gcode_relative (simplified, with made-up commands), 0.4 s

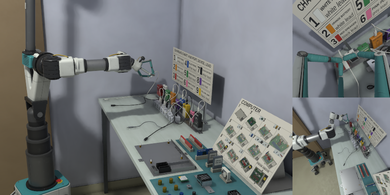R 862 -66 194, 84 -26 -48, -53 -22 -82, 3, tips 0 -3 166, 11 5 167, -8 3 167. Base. Camera -624 -1906 796, 58 76 -31, 80 -60 1

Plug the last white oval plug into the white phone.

G91 G1 X58.6 Y-34.4 Z-25.1 A0.0 B-6.8 C-0.5 S0.0
